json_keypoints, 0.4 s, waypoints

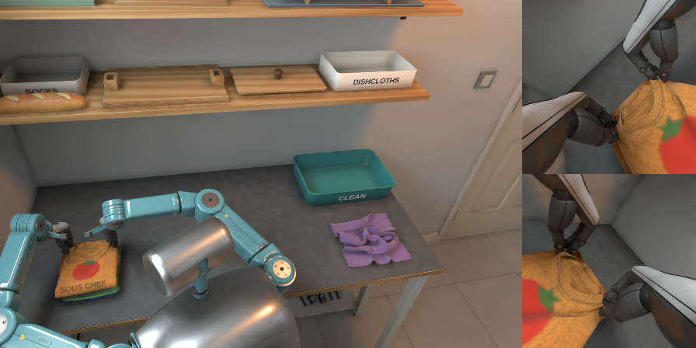R 618 103 884, -11 7 -99, 99 -11 -12, 0, tips 14 41 125, 22 51 126, 2 49 124. L 666 234 884, -16 -1 -99, -84 52 13, 0, tips 15 -43 124, 22 -56 127, 5 -42 123. Base. Camera -342 264 1950, 59 -49 -64, -59 -80 7
{"right": {"points": [631.8, 95.1, 1002.9, 608.4, 103.9, 885.1, 628.1, 101.8, 882.8], "thumb": [13.9, 40.8, 124.8], "index": [22.4, 51.5, 126.1], "middle": [1.9, 48.9, 124.4]}, "left": {"points": [685.1, 235.0, 1002.2, 657.9, 239.0, 884.9, 674.8, 228.5, 882.4], "thumb": [15.3, -43.4, 124.5], "index": [22.4, -56.0, 126.5], "middle": [5.0, -42.0, 122.5]}, "base": [0.0, 0.0, 0.000]}

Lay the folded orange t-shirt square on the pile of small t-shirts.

{"right": {"points": [634.8, 93.8, 1002.6, 611.4, 102.6, 884.8, 631.1, 100.5, 882.4], "thumb": [19.8, 76.9, 105.5], "index": [17.8, 25.8, 113.2], "middle": [4.6, 39.3, 118.6]}, "left": {"points": [691.0, 231.1, 1001.5, 663.9, 235.1, 884.3, 680.7, 224.6, 881.7], "thumb": [19.8, -78.7, 105.3], "index": [19.3, -29.6, 113.5], "middle": [4.9, -35.6, 118.4]}, "base": [-0.1, -0.1, 0.000]}
